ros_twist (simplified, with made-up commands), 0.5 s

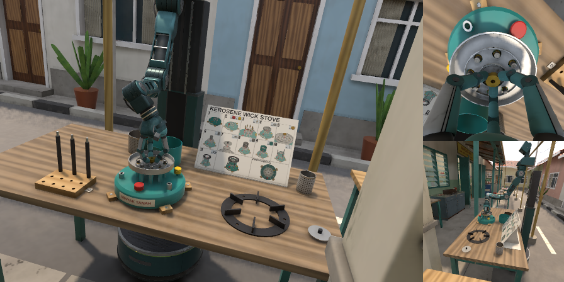R 473 162 137, -1 -1 -100, 13 -99 1, 21, tips 0 -20 152, 16 9 151, -16 9 151. Base. Camera 1309 621 595, -89 -26 -36, -32 94 12

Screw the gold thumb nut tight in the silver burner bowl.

twist: {linear: {x: -0.001, y: 0.000, z: 0.000}, angular: {x: 0.00, y: -0.01, z: -1.88}}
gripper: {position: 0.007}
thumb: {thumb_x: 0.000, thumb_y: -0.020, thumb_z: 0.009}
index: {index_x: 0.028, index_y: 0.015, index_z: 0.015}
middle: {middle_x: -0.025, middle_y: 0.014, middle_z: 0.014}
cmd_vel: {linear: {x: 0.000, y: 0.000}, angular: {z: 0.000}}
